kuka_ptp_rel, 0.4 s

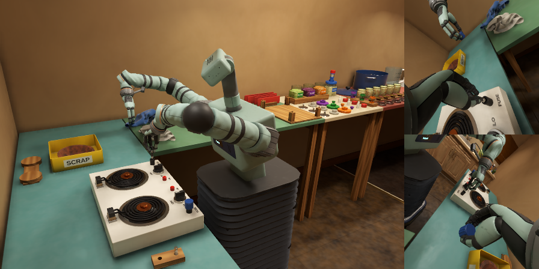R joints 21 101 11 104 164 -96 -23, 419 -356 185, 0 0 -100, 26 97 0, 21, tips 12 22 104, 20 55 105, 6 56 105. L joints 127 40 -90 115 99 -50 59, 401 -106 132, 0 0 -100, -43 90 0, 3, tips 13 -31 104, 18 -46 105, 4 -47 105. Torso joints 166. Base. Camera 737 1012 663, -42 -83 -37, -89 45 1

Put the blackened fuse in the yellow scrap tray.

R: PTP_REL {A1 0.28, A2 0.10, A3 -0.46, A4 -0.02, A5 0.00, A6 0.17, A7 -0.17}
R: GRIP(6.0)
R: SET_thumb({thumb_x 0.1, thumb_y -1.2, thumb_z 0.5})
L: PTP_REL {A1 -0.35, A2 5.25, A3 -0.54, A4 -4.77, A5 3.40, A6 -0.55, A7 -5.15}
L: GRIP(0.0)
